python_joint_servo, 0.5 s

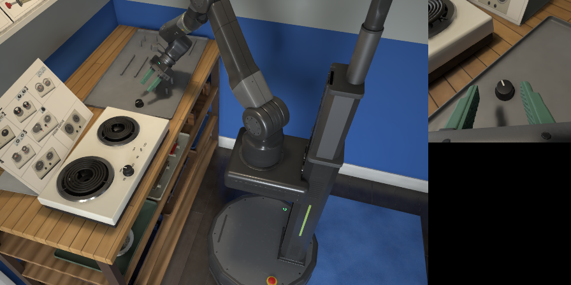R joints 34 48 78 61 65 62, 602 -177 96, 51 61 -61, 77 -64 0, 50. Torso joints 487. Base. Camera 3 861 1016, 19 -65 -74, -96 -28 0
arm.servo_j([0.586, 0.833, 1.357, 1.070, 1.132, 1.090])
arm.gripper.move(0.050)
torso.move(0.487)
base.move(0.000, 0.000, 0.000)

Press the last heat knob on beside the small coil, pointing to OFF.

arm.servo_j([0.590, 0.839, 1.348, 1.067, 1.127, 1.099])
